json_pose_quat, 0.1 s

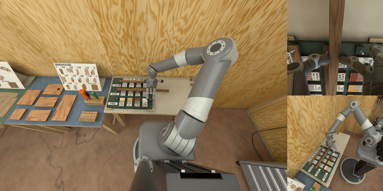R 527 94 87, 0 0 -100, -100 5 0, 20, tips 0 -24 159, 30 96 176, 0 18 161, -30 95 176. Base. Camera 7 157 879, 50 1 -87, 1 -100 0
{"arm": {"position": [0.527, 0.094, 0.087], "rotation": [0.000, -0.689, 0.724, 0.000], "gripper": 0.020, "thumb": [0.000, -0.024, 0.159], "index": [0.030, 0.096, 0.176], "middle": [0.000, 0.018, 0.161], "ring": [-0.030, 0.095, 0.176]}, "base": [0.000, 0.000, 0.000]}

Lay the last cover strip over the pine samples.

{"arm": {"position": [0.503, 0.143, 0.088], "rotation": [0.000, -0.692, 0.722, -0.001], "gripper": 0.004, "thumb": [0.000, -0.017, 0.155], "middle": [0.000, 0.006, 0.154]}}
